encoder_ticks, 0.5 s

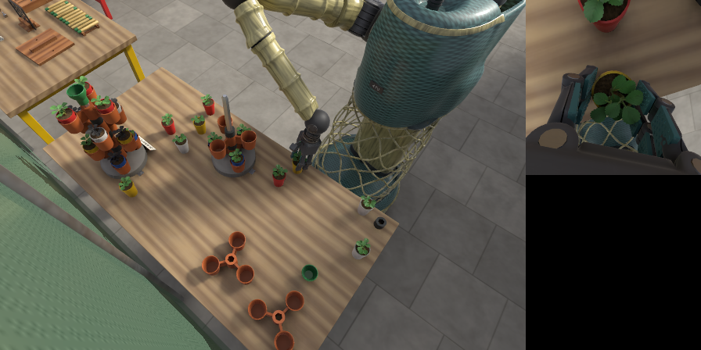R joints 116 21 45 133 76 55 133, 515 -39 73, 16 -6 -98, -39 -92 -1, 53. Torso joints 580. Base. Camera 1062 402 1129, -32 -39 -86, -78 63 0
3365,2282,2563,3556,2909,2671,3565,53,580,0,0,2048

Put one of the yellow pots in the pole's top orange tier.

3399,2293,2578,3568,2953,2677,3540,51,580,0,0,2048
